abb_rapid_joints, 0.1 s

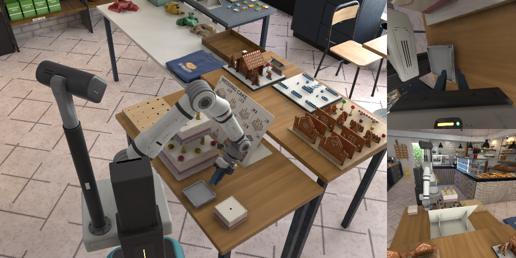R joints 83 43 110 -9 66 -96, 72 -365 45, -22 60 -77, 26 -72 -64, 24. Torso joints 495. Base. Camera -964 11 1330, 73 -19 -66, -25 -97 1
MoveAbsJ [83.1,42.8,110.1,-9.1,66.2,-96.5], vmax, fine, tool0;
g_MoveTo 23.6;
Set_torso [495.2];
Set_base [0.0,0.0,0.0];

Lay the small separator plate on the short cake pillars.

MoveAbsJ [82.8,43.4,110.4,-9.0,65.3,-96.2], vmax, fine, tool0;
g_MoveTo 20.6;
Set_base [-0.1,0.0,0.0];
